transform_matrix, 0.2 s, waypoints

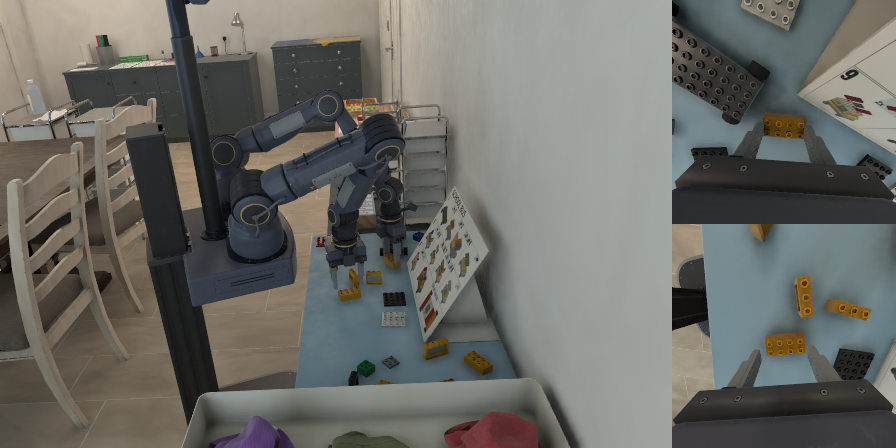R 313 -122 53, 0 0 -100, 99 -11 0, 66. L 505 -7 43, 1 1 -100, 11 -99 -1, 57. Base. Camera -108 -1428 883, 26 87 -42, 94 -32 -7
right matrix: 0.114 0.994 -0.001 0.313 0.994 -0.114 -0.003 -0.122 -0.003 -0.001 -1.000 0.053; gripper: 0.066
left matrix: 0.994 0.109 0.006 0.505 0.109 -0.994 0.006 -0.007 0.006 -0.005 -1.000 0.043; gripper: 0.057
base: 0.000 0.000 0.000

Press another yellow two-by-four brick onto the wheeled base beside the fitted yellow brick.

left matrix: 0.977 0.214 0.003 0.508 0.214 -0.977 0.007 -0.001 0.005 -0.006 -1.000 0.071; gripper: 0.045
